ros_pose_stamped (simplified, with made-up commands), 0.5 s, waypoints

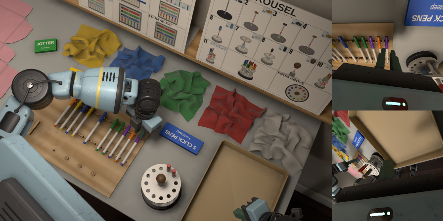R 625 -159 169, -10 51 -86, -11 -86 -50, 0. L 563 233 80, -24 -3 -97, 15 -99 -1, 14. Base. Camera 380 -150 1163, 25 33 -91, 80 -60 0
right_pose: {position: {x: 0.6255, y: -0.1594, z: 0.1689}, orientation: {x: -0.963, y: 0.038, z: 0.064, w: 0.260}}
right_gripper: {position: 0.0000}
left_pose: {position: {x: 0.5635, y: 0.2332, z: 0.0801}, orientation: {x: 0.990, y: 0.075, z: -0.120, w: 0.005}}
left_gripper: {position: 0.0138}
base: {forward: 0.0000, left: 0.0000, turn_left: 0.000}

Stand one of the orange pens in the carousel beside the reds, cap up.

right_pose: {position: {x: 0.6255, y: -0.1594, z: 0.1692}, orientation: {x: -0.963, y: 0.038, z: 0.064, w: 0.260}}
right_gripper: {position: 0.0003}
left_pose: {position: {x: 0.5672, y: 0.2700, z: 0.0545}, orientation: {x: 0.946, y: 0.196, z: -0.255, w: 0.046}}
base: {forward: -0.0001, left: -0.0001, turn_left: 0.000}
